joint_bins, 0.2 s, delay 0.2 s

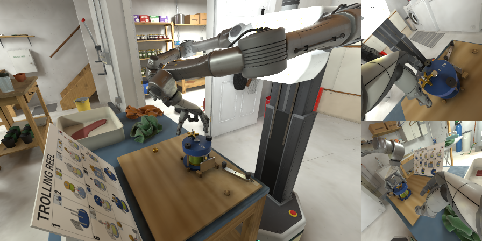R joints 33 77 -42 99 142 -51 -12, 537 -301 213, -41 71 -57, 87 50 0, 21, tips 14 25 134, 17 77 135, 7 47 80, -11 44 71. L joints 81 21 -83 81 117 -97 -121, 540 6 147, -1 1 -100, 97 -25 -1, 100, tips 9 7 134, 26 -109 135, 6 -108 135, -11 -43 71. Torso joints 804. Base. Camera 852 558 498, -39 -82 -43, -89 44 -4

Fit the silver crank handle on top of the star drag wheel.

128 128 128 128 128 128 128 51 128 128 128 128 128 128 128 128 128 128 128 128 126 142 127 143 132 138 141 167 129 122 128 128 134 128 128 133 128 128 128 128 128 128 128 128
